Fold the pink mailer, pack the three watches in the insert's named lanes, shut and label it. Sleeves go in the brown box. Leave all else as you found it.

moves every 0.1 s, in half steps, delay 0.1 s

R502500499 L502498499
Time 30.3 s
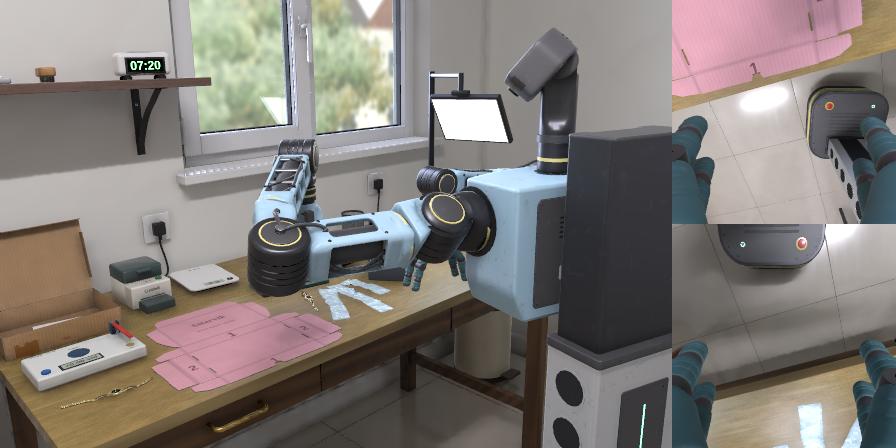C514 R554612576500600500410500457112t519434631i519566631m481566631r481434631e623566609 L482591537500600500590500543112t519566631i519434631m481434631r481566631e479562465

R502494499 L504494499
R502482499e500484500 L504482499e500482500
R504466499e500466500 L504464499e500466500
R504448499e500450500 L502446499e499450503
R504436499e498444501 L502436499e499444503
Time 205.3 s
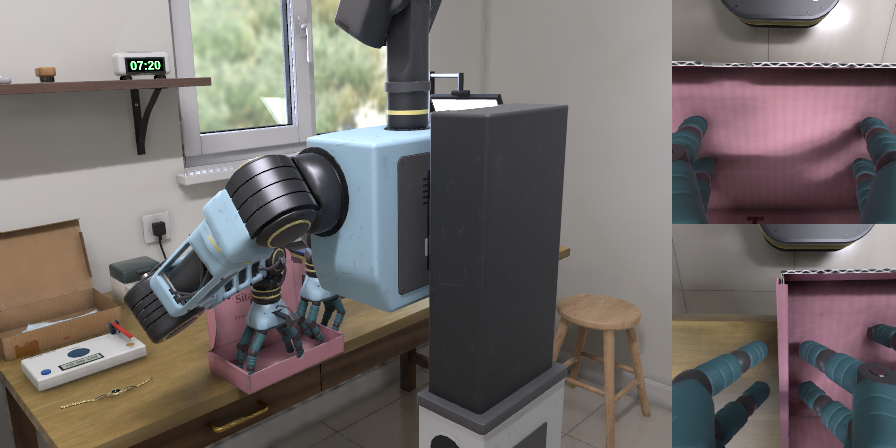C514 R489634562498600498427498431020t519482631i519518631m481518631r481482631e563565579 L463639535500600500427500431112t519566631i519434631m481434631r481566631e435580464

R499464501499500501500t500504500i500496500m500496500r500505500 Lr500494502
R500476500t500504500i500496500m500496500r500505500
Rt500504500i500496500m500496500r500505500
Rt500504500i500496500m500496500r500505500 Lm500504501
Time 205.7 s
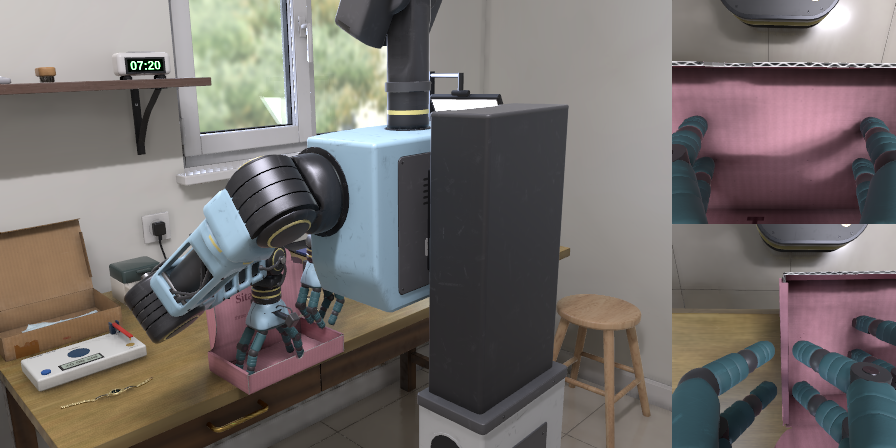C514 R489628562497600498427496431011t519486631i519514631m481514631r481487631e564564580 L463639535500600500427500431112t519566631i519434631m481434631r481566631e435580464

Rt500504500i500496500m500496500r500505500
Rt500504500i500496500m500496500r500505500
Rt500505500i500496500m500496500r500505500 Lt500496501
Rt500505500i500496500m500496500
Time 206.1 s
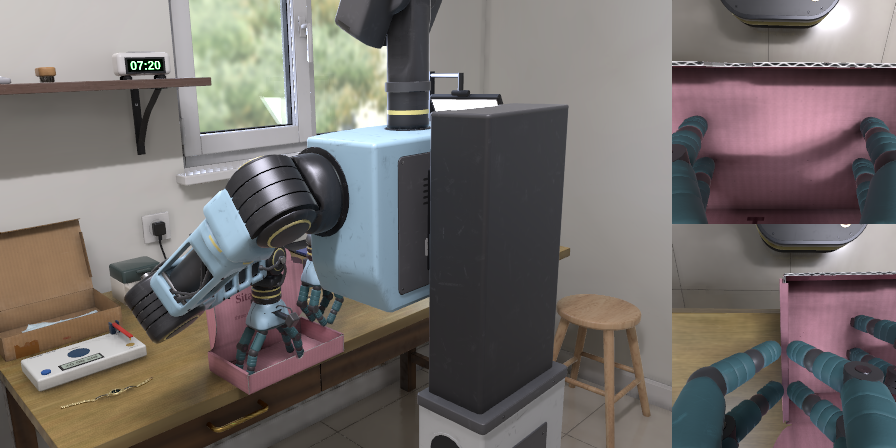C514 R489628562497600497427496431001t519492631i519509631m481509631r481493631e564564580 L463639535500600500427500431112t519566631i519434631m481434631r481566631e435580464

Ri500496500m500496500
Rt500503499i500494498m500494498r500507497
Rt500506497i500490496m500490496r500511495 Lr500494502
Rt500504498i500494497m500494497r500507497
R499504499
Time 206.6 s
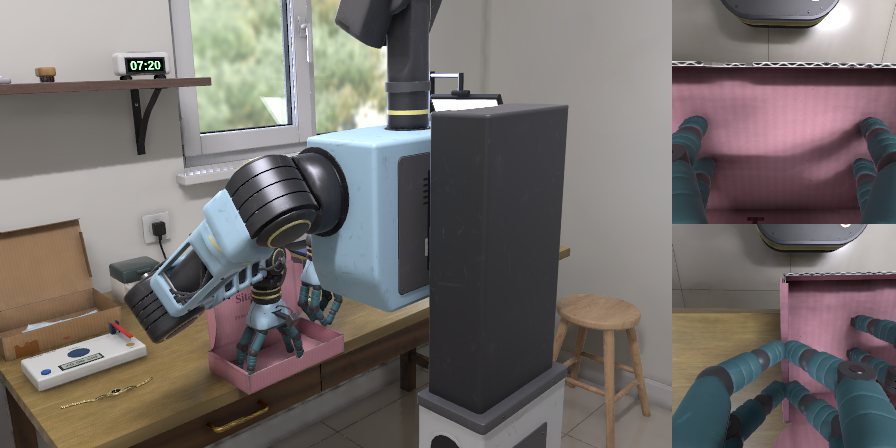C514 R489628562497600498427496431000t519495631i519507631m481507631r481495631e564564580 L463640535500600500427500431112t519566631i519434631m481434631r481566631e435580464

R499512499
R500520500t500503499i500495498m500495498
R500526500r500505498 Li500505501
R500524500 L500516497
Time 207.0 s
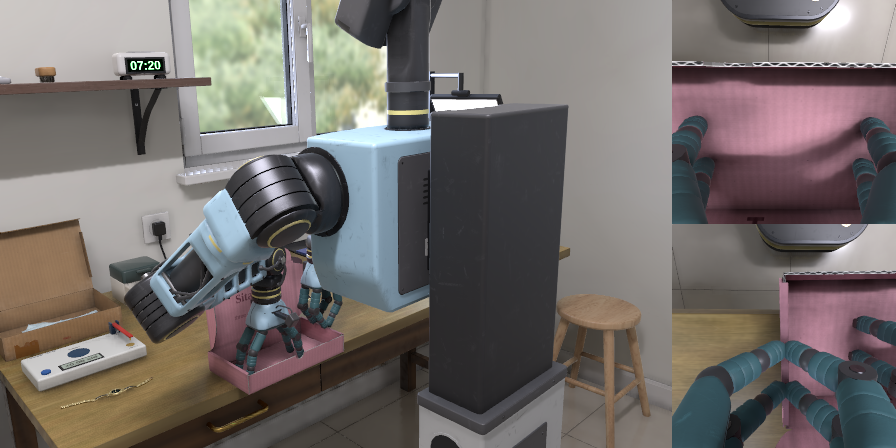C514 R489629562497600498427496431000t519495631i519506631m481507631r481495631e564564580 L463640535500600500427500431112t519566631i519434631m481434631r481566631e435580464

Rt500504498i500492497m500492497r500508497
hold
Rt500505498r500508497 Li500505502m500504502
Rt500505498m500491496 Lt500497502
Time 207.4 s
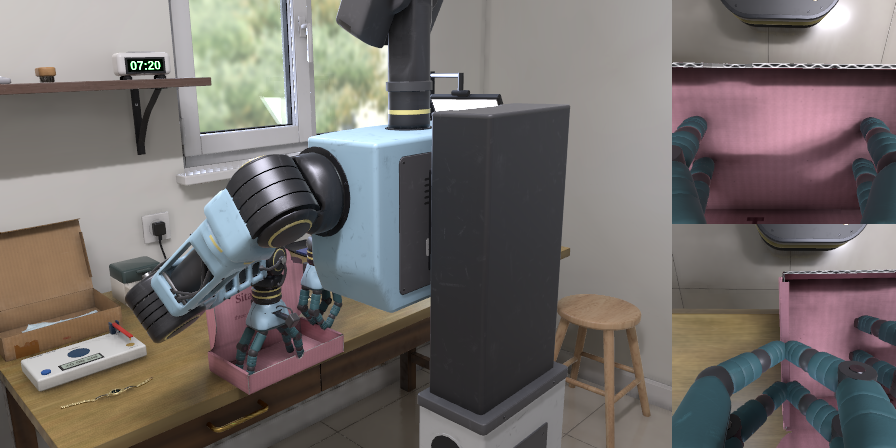C514 R489630562497600498427496432000t519496630i519506631m481507631r481497630e564565580 L463640535499600500427500431112t519566631i519434630m481434631r481566631e435580464

hold
hold
R500504500
R500488500t500500499i500496498m500497498r500502499 Li500505503r500495502
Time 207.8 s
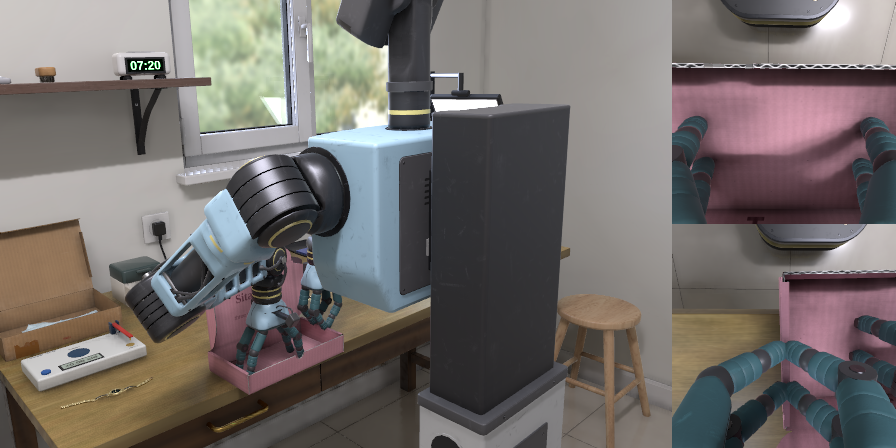C514 R489630562497600498427496432000t519496630i519506631m481507631r481497630e564565580 L463639535499600500428500431112t518566632i519434631m481434631r481566631e435580464

R500474500t500489501i500508500m500507500r500490501 Lt500496501
R503462500500496503500t500493500i500505500m500504500r500492500
R514458508499480518500t500487500i500513500m500512500r500485500
R529460519500462538500t500491500
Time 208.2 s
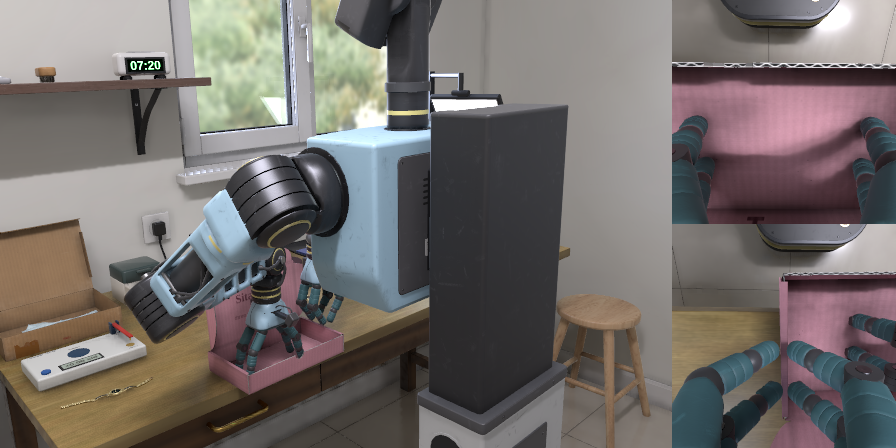C514 R489626562496600498428495431006t519488631i519511631m481511631r481490631e564564580 L463639535500600500427500431112t519566631i519434631m481434631r481566631e435580464

R544462529499450551500m500508500
R552458535501444558500
R554456539500442559500
R548452542501440561500 Li500505501
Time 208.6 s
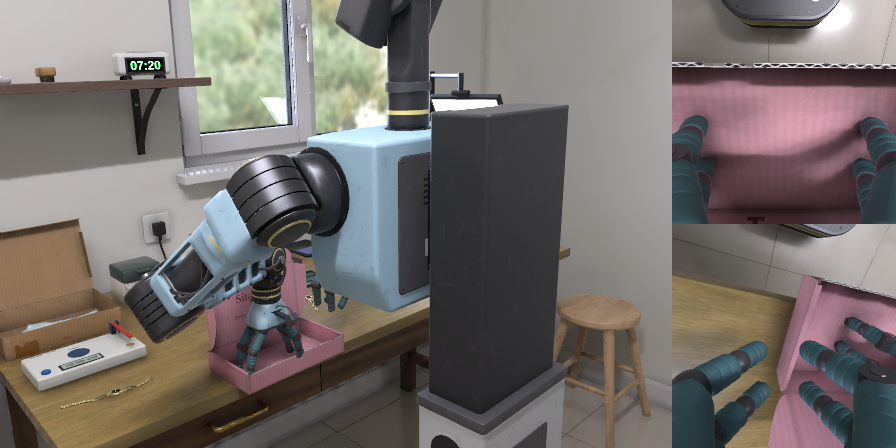C514 R495619566470595492453479414023t519480631i519520631m481520631r481480631e583558581 L463639535500600500427500431112t519566631i519434632m481434631r481566631e435580464

R529448546500440562500
R506446549500442562500
R481446550501442564500
R461448548503442562500 Lt500496501
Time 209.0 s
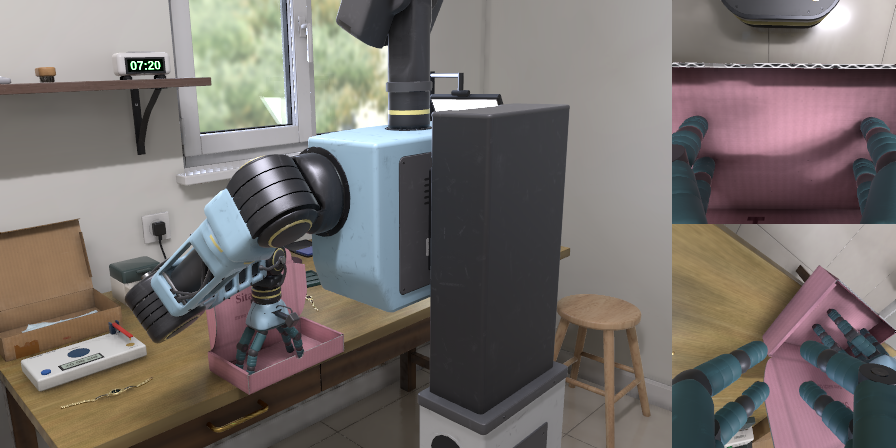C514 R499611573445580477493468405024t519480631i519520631m481520631r481480631e601549576 L463639535500600500427500431112t519566631i519434631m481434631r481566631e435580464

R449450546501442564500
R444452541501442564500
R439454534500442565500
R436458522500442565500
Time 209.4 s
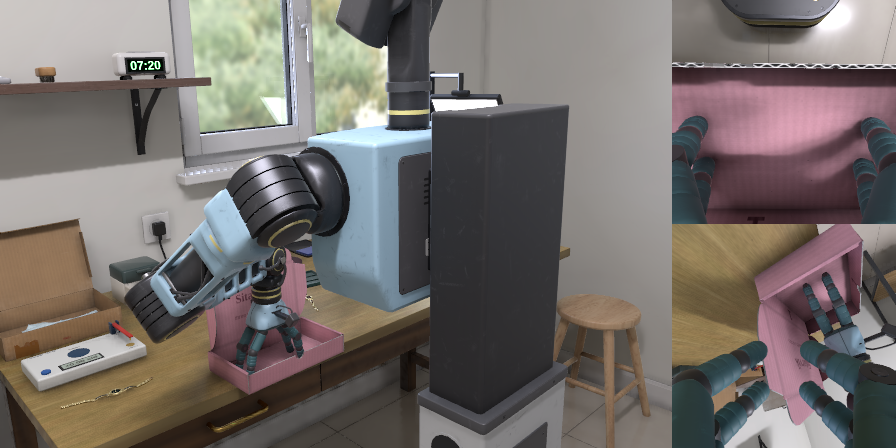C514 R490601581432556453539475412024t519480631i519520631m481520631r481480631e596554577 L463640535500600500427500431112t519566631i519434631m481434631r481566631e435580464

R432468503500446559500 Li500504502r500494502
R430478482502454551500
R432486462501470534500e429532506
R437494450e452520502
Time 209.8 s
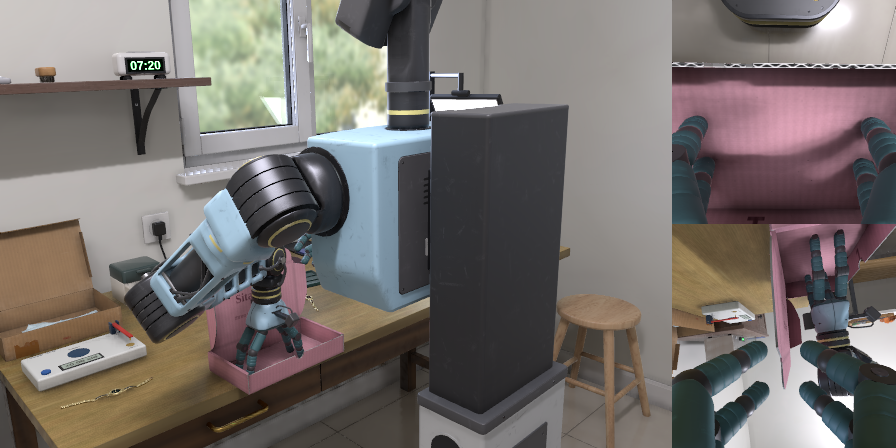C514 R480597580433537436565489425024t519480631i519520631m481520631r481480631e585562579 L463640535500600500427500431112t519566631i519434631m481434631r481566631e435580464

R443498447
R448500450
R456500459 Lt500496502
R468500470503500503500
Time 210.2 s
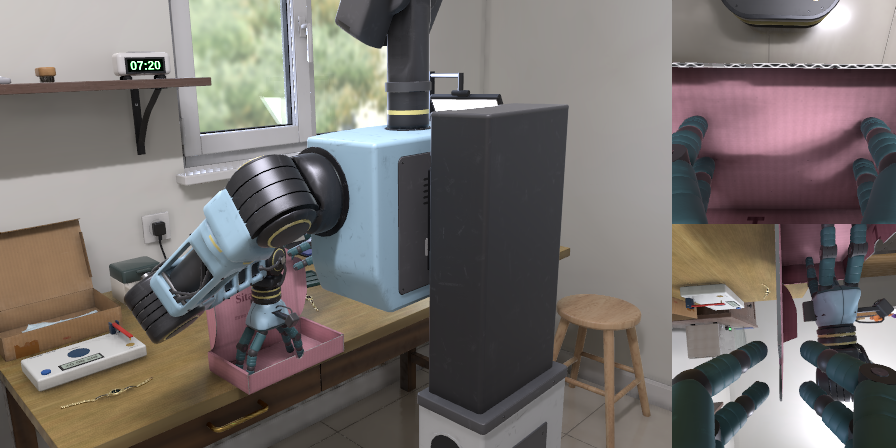C514 R470596571434534433569493428024t519480631i519520631m481520631r481480631e576565579 L463640535500600500427500431112t519566631i519434631m481434631r481566631e435580464

R481502480513500512500 Lm500503501
R492504488525500523500
R501506493535502533500 Lt499496502
R503504494538500538500
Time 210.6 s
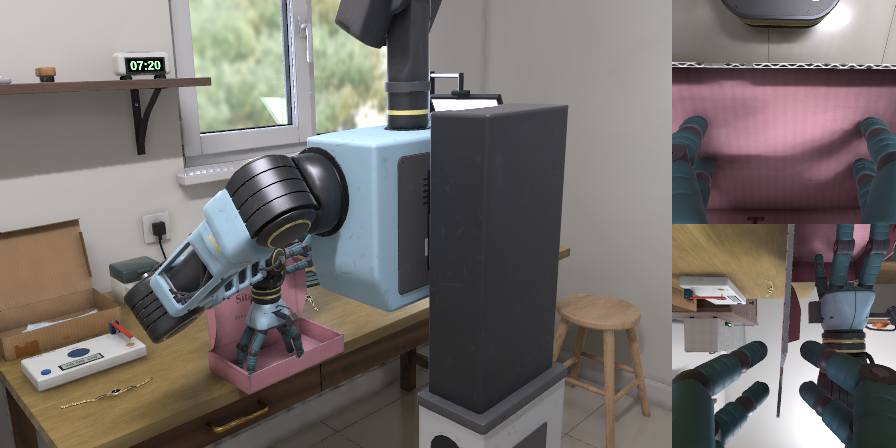C514 R468597569430534437569508428024t519480631i519520631m481520631r481480631e578566578 L463639535500600500427500431112t519566631i519434631m481434631r481566631e435580464

R503506494540500539500
R504506496541500538500
R504506496541500538500 Lr500494503
R503506497540502537500
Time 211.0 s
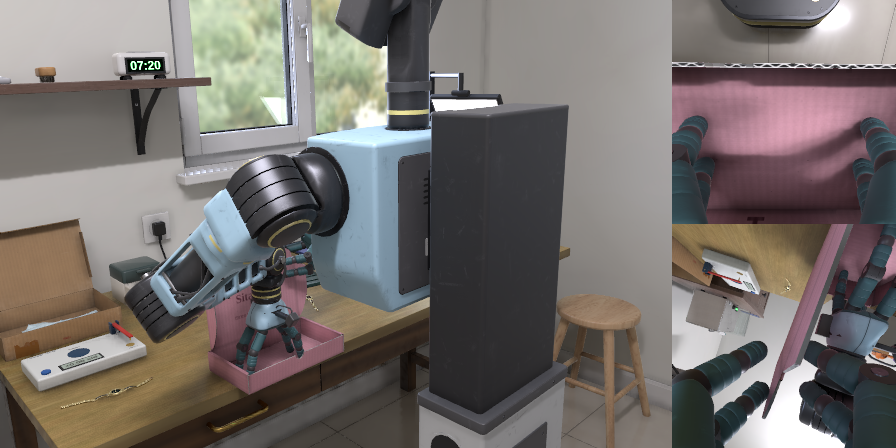C514 R469598568424532443565535432024t519480631i519520631m481520631r481480631e581568577 L463639535500600500428500431112t518566631i519434631m481434631r481566631e435580464

R499506501537502537500 Lt500496501
R493504505535500535500 Lr500494502
R493504505532500533500
R496506502531500528500r500502500 Li500504501
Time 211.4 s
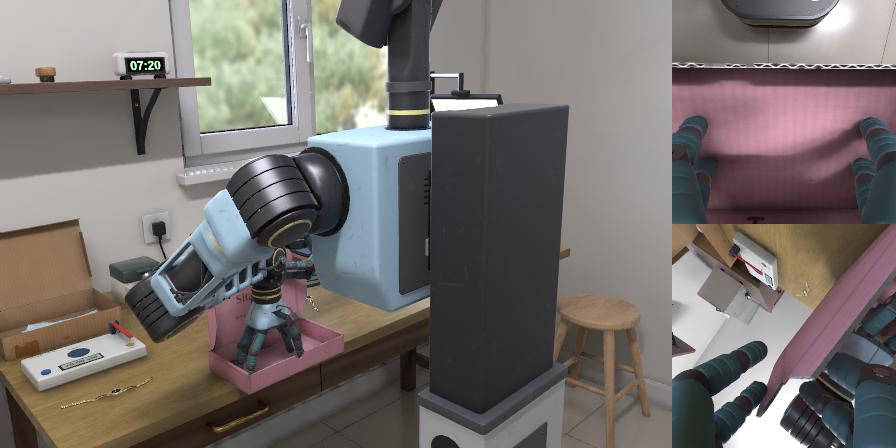C514 R468598569418527450555560442025t519480631i519522631m481520631r481478631e585571574 L463639535500600500427500431112t518566631i519434631m481434631r481566631e435580464

R499506499529500527500
R501508496529500527500i500497500r500505499
R504514493535500533500i500496500r500507498
R507522490540500537500i500495500r500508498
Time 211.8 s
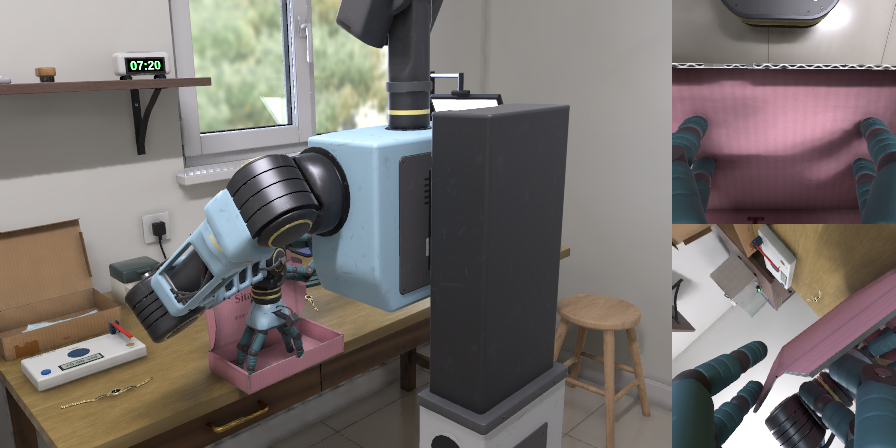C514 R469599568414521454543579455025t519480631i519522631m481520631r481475632e588575570 L463639535500600500427500431112t518566631i519434631m481434631r481566631e435580464

R509528487538500535500r500509498
R511532485532500530500r500510497
R511536488519500518500r500511497 Lm500504501
R507540490506500505500i500502501r500512497
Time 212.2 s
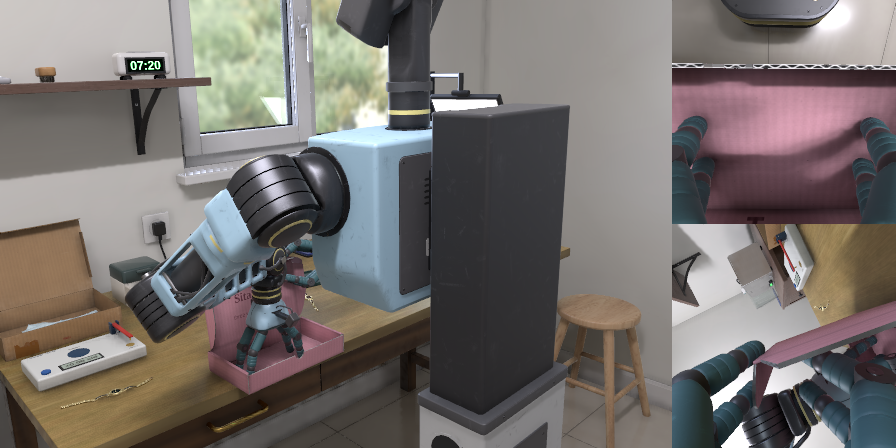C514 R470601566411514457529591470022t519477631i519515630m481520631r481475632e590579566 L463639535500600500428500431112t518566631i519434631m481434631r481566631e435580464

R504544493491500492500t500506498i500499500m500496499r500508497
R503544494482500484500t500514496i500493498m500489496r500513496 Li500505502
R503536497485500484500t499522493i500484494m500480492r500519493
Rt499528490i500475487m500473486r500530486
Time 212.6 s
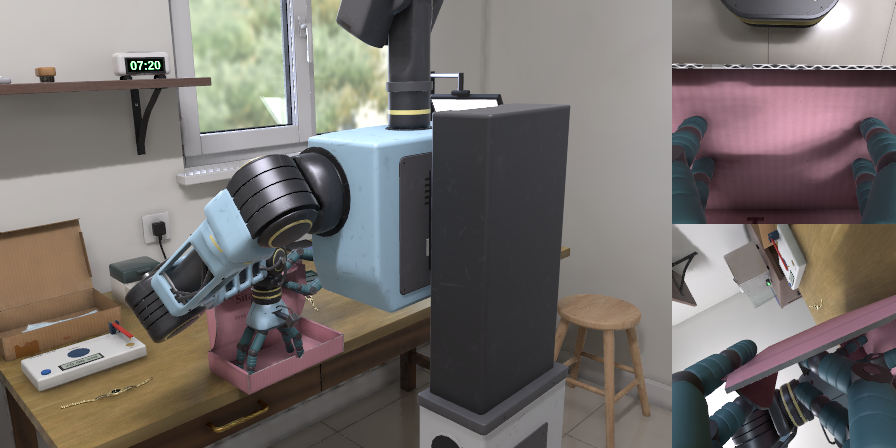C514 R472607564412515456533588466015t519478630i519509628m481511628r481481630e590581564 L463640535499600500427500431112t518566631i519434631m481434631r481566631e435580464

Rr500529486 Lt501497502m500504502
Rt500516495i500487493m500493497r500517493 Lr500495501
Rt500511497i500491496m500501502r500507497
Rt499508499i500496499m500505504r500502500 Li500505503
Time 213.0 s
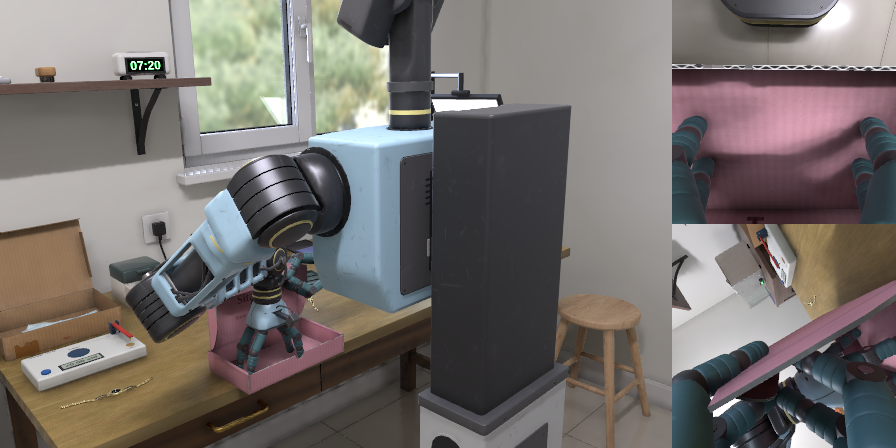C514 R472607564412517455535587464010t520481629i519507627m481502624r481491627e590580565 L463639535499600500427500431112t519566632i519434631m481434631r481565631e435580464

R499510510t499504499i500498499m500502501r500501499
R506502514499504499500t500501500i500501500m500498498r500500499 Lt501497501
R513492515497504497500t500499499i500502500m500498497r500498499 Lr500496502
R520482516496504496500t500497499i500504500m500501498r500496500 Lt500497500r500497502
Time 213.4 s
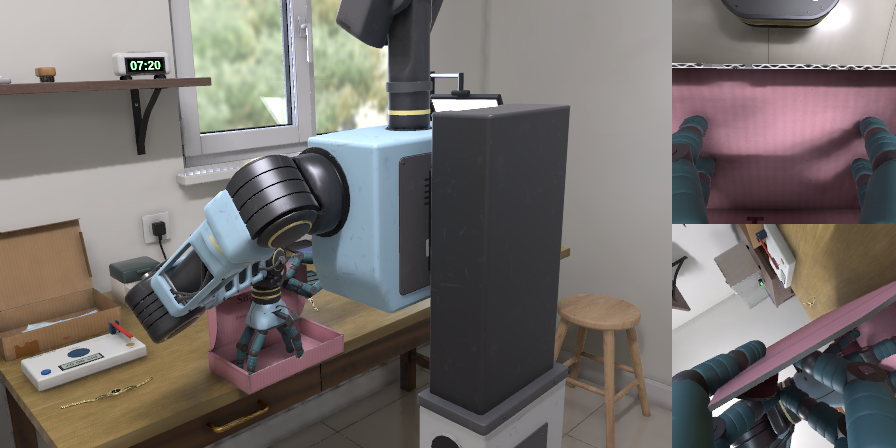C514 R472607565412517455536586464013t519479630i519508628m481504625r481490627e590580565 L463639535500600500427500431112t519566632i519433632m481434631r481565631e435580464

R534480526t500494500i500512501m500511502r500491502 Lt500497500
R551486542t499492501i500516502m500516505r500487503 Lm500504502
R563494558t499493502i500513503m500517506r500485504
R572498569t499494501i500508502m500513504r500487502 Li500505501
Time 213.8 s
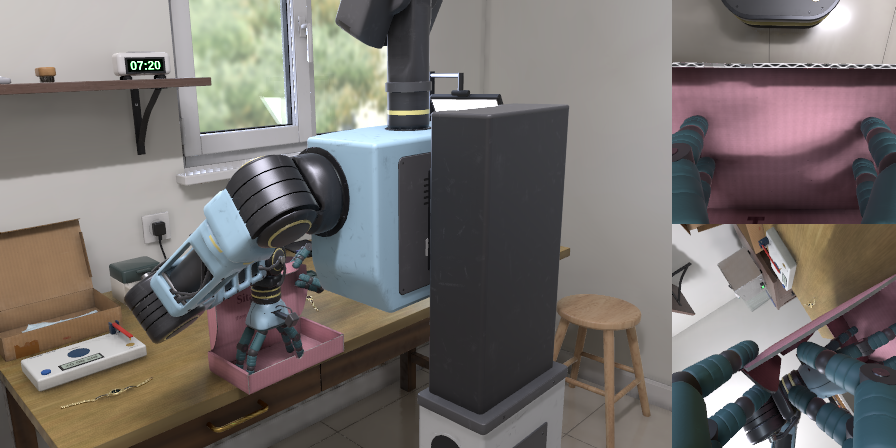C514 R480605571412518456536585462035t519471631i519522630m481516628r481476630e596576566 L463639535500600500427500431112t519566631i519434632m481434631r481566631e435580464

R561504567t500504499i500494499m500498501r500506499
R535512557t500517496i500477493m500481494r500526492
R506520552493502490500t500504500i500500501m500502501r500504500
R488526551480504471500t500500501i500504502m500506502r500498501 Lm500503501
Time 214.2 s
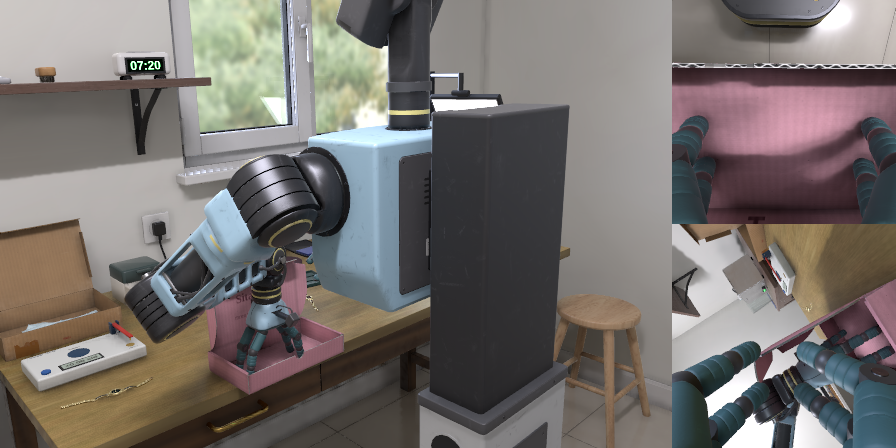C514 R487606580412518456536585462018t519479629i519513628m481512628r481485628e598574566 L463639535500600501427500431112t519566630i519435631m481434632r481566631e435580464

R482530555468506452500t500497502i500512504m500512504r500489504 Lt500496502i500504501
R481532556461508439500m500507502r500494502
R478534556458510434500
R474536552458510431500r500499500 Lt499496502m500503501
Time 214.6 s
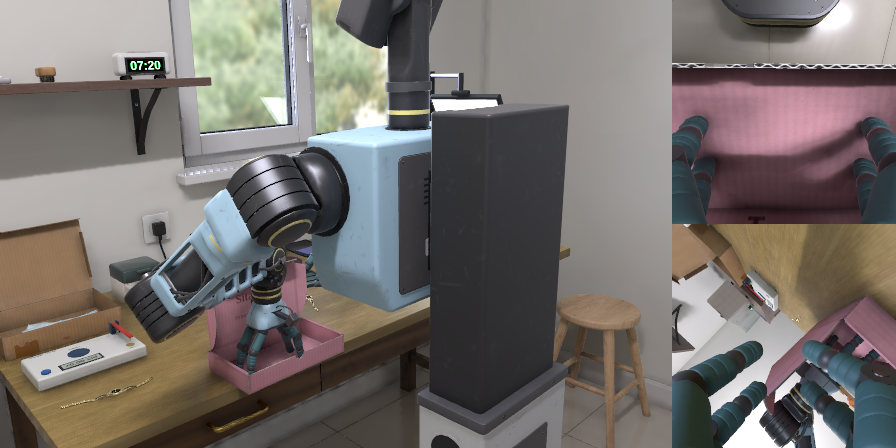C514 R485611589417532454554565447029t519477631i519522631m481522631r481478631e591573570 L463639535500600501427500431112t519566631i519435631m481434631r481566631e435580464

R469540534458510431500
R462542509458510431500
R460540487458510431500
R461536472459510432500 Lr500495501
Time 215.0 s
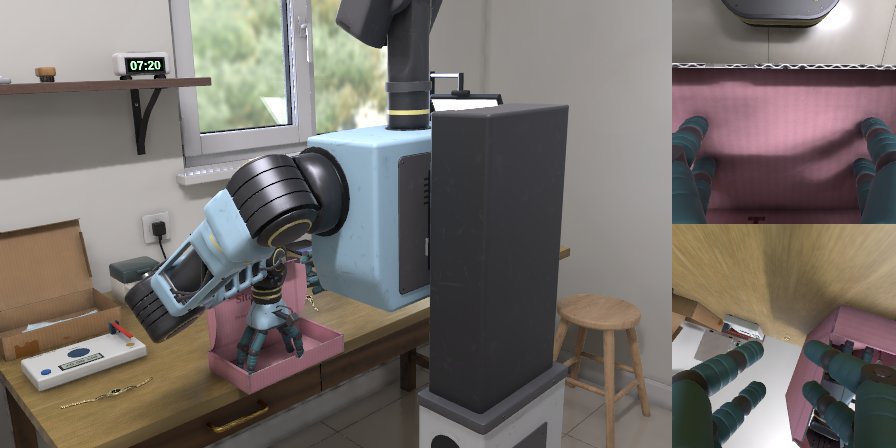C514 R480618594430549448569526433030t519477631i519523631m481523631r481477631e577570576 L463639535500600500427500431112t518567631i519435631m481434631r481566631e435580464

R466528469467508445500 Li500503502m500502501
R473522470479504464500
R486514474492502485500
R500506476501500499500 Lt500496502m500503501
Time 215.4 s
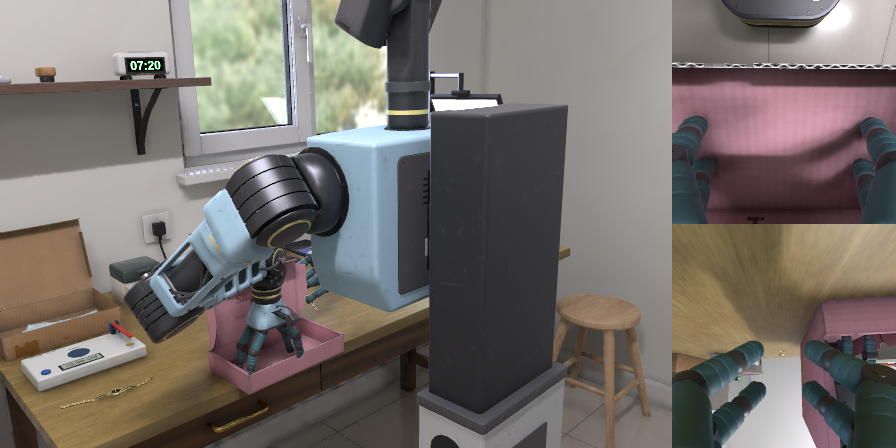C514 R475623589443557440569493428030t519477631i519523632m481523631r481477631e565569577 L463639535500600500427500431112t518566631i519434631m481434631r481565631e435580464

R512500475506500505500 Lr500496502
R520496475509500508500
R523496469507500507500
R527496465 Lr500496502
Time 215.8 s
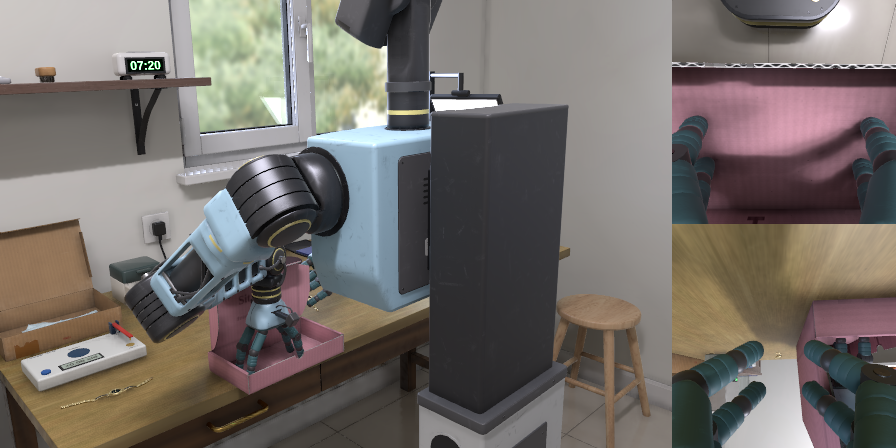C514 R478623585441557443569499428030t519477631i519523632m481522631r481477631e572569577 L463639535500600500427500431112t519566632i519434631m481434631r481566631e435580464

R525498458 Lt500495501
R515500454
R500500456m500503501
R482500464m500506501 Li500504501
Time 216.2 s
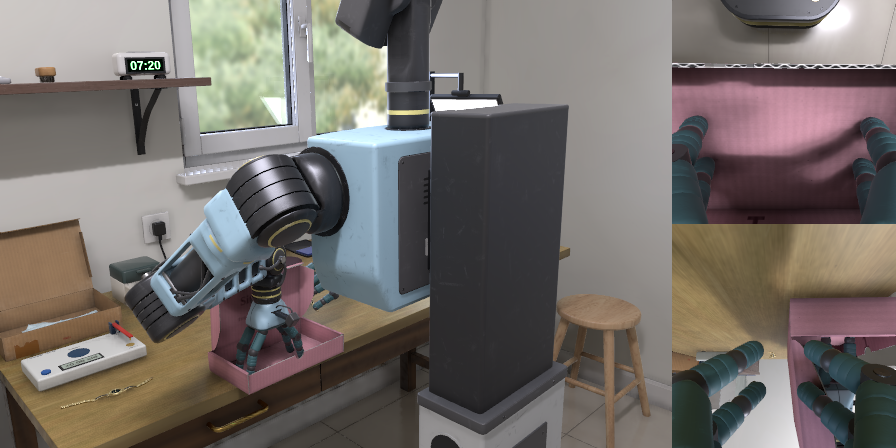C514 R481623579441558444569500428030t519477631i519523632m481518630r481477631e578569577 L463639535500600500427500431112t519566631i519434631m481434631r481566631e435580464

R466500469t500505500i500494500m500499502r500505500
R458500475
R461500480t500505500i500494500r500505500
R471500487t500505500i500494499m500502500r500505500
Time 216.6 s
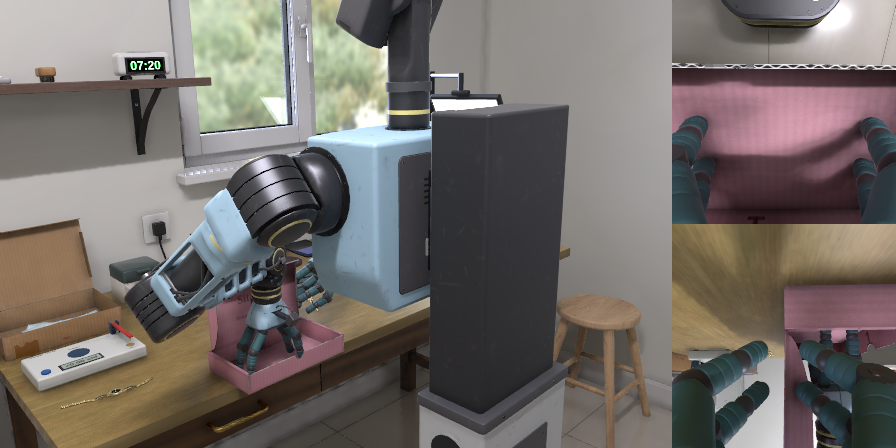C514 R476623575441557443569500428021t519481631i519519632m481517631r481481631e576570576 L463639535500600500427500431112t519566631i519434631m481434631r481566631e435580464

R483500489t500505500i500494500r500505500
R488500489t500505500i500494500r500505500 Lr500496501
R493500490t500505500i500495500r500505500 Li500503501
R494500492t500505500i500494500r500505500
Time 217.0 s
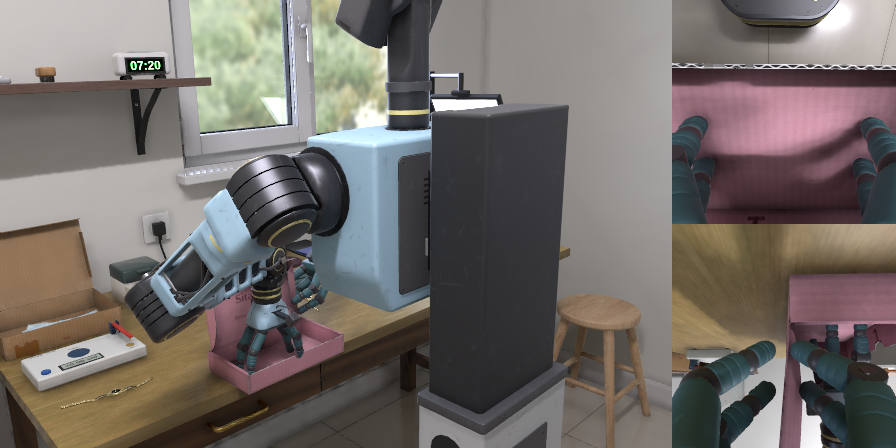C514 R473623573441557443569500428009t519487631i519512631m481520631r481486631e574571576 L463640535500600500427500431112t519566631i519434631m481434631r481566631e435580464

R497500492t500505500i500499500r500505500 Lm500502501
R498500493t500505500r500505500 Lt500496502
R500500494t500505500r500501500 Li500504502
R500500494t500505497i500490496m500491497r500509496
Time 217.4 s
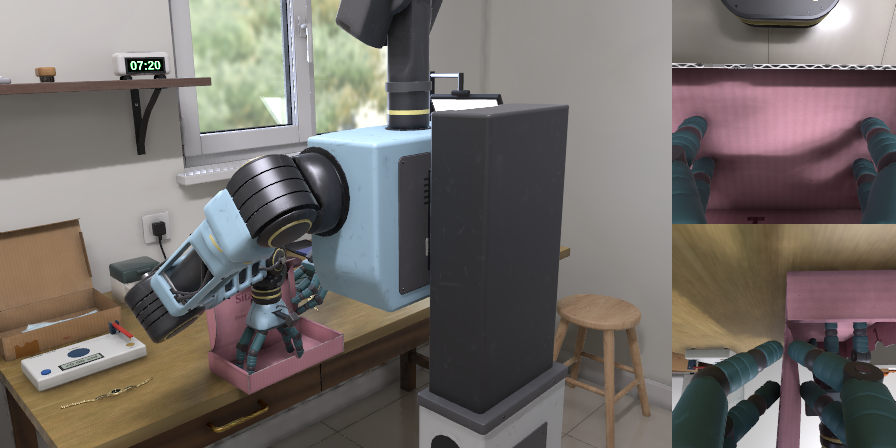C514 R473623572441557443569500428002t519493631i519511632m481521631r481490631e574571576 L463640535500600500427500431112t519566631i519434631m481434631r481566631e435580464

Rt500514492i500474486m500475489r500523487
Rt500522485i500463474m500462478r500534475 Lr500497502
Rt500523484i500462471m500467480r500532475 Lm500503501
Rt500520487i500466475m500474486r500528480
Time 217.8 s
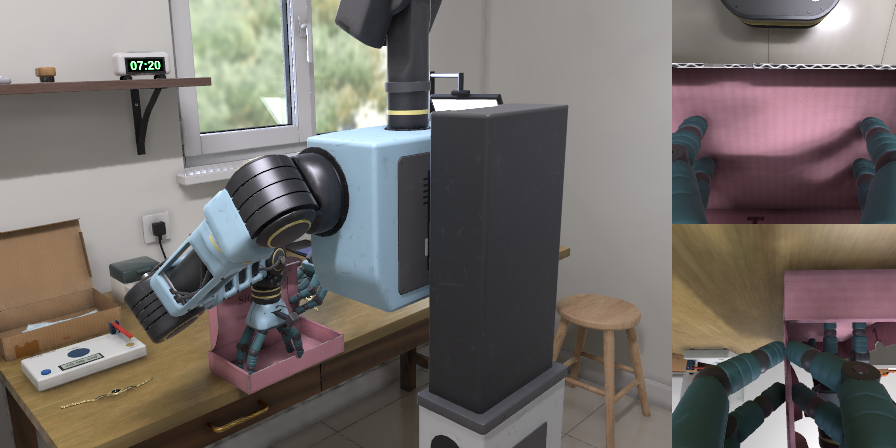C514 R473623571441557443569500428000t519496629i519508630m481511628r481496629e574571576 L463639535500600500427500431112t519566631i519434631m481434631r481566631e435580464

Rt500515491i500472482m500482491r500521487
hold
Rm500482491
Rr500521487 Lt500496501
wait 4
R500498500 Lr500496501
hold
hold
R503496500t500508496i500485492m500491496r500511494
Rt500499500i500499500m500499500r500499500 Lr500497501
R507498501t500498500i500502500m500502500r500498500
